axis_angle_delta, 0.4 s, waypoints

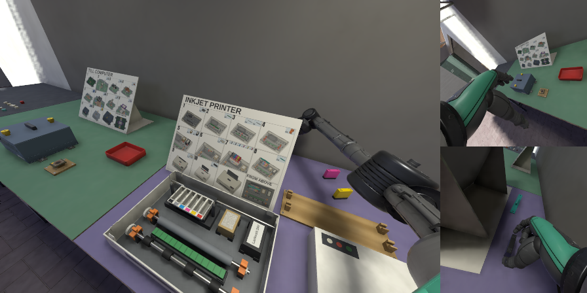R 604 -422 43, -21 28 -94, 80 61 1, 44, tips 15 7 125, 15 87 126, 6 44 74, -10 41 66, -21 39 60. L 532 395 374, 34 1 -94, -94 -1 -34, 96, tips 15 12 123, 21 -106 124, 4 -106 125, -13 -107 122, -28 -104 102. Base. Camera 170 -30 439, 77 -30 -56, -32 -94 6

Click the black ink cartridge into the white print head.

right position: 0.0 -0.1 0.0; rotation: -0.40 -0.45 -0.80 0.1; gripper: 3.9; thumb: 0.0 0.3 0.0; index: 0.0 -0.5 0.0; middle: 0.0 0.0 0.0; ring: 0.0 0.0 0.0; little: 0.1 0.0 -0.1
